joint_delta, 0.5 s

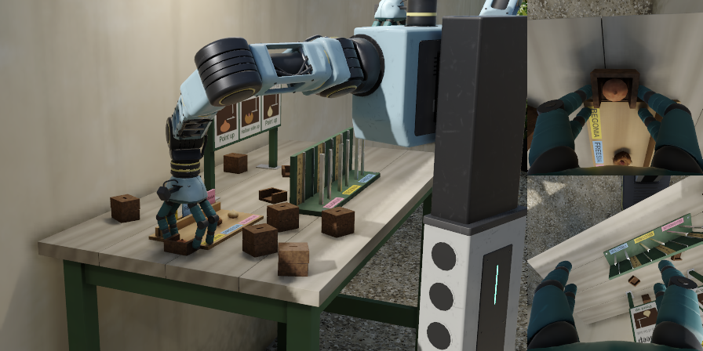R joints -1 130 24 112 -45 92 122, 370 -295 370, 0 0 -100, 0 100 0, 112, tips 19 -66 131, 19 66 131, -19 66 131, -19 -66 131. L joints 64 102 -94 124 -103 63 47, 301 423 22, 0 0 -100, 93 37 0, 52, tips 18 33 131, 19 -34 131, -19 -43 131, -19 42 131. Torso joints 709. Base. Camera -871 1238 498, 73 -64 -24, -66 -75 0

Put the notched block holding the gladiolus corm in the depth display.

R501500500501500500500500 L541514484515507525496485t500494499i500510499m500500500r500500500
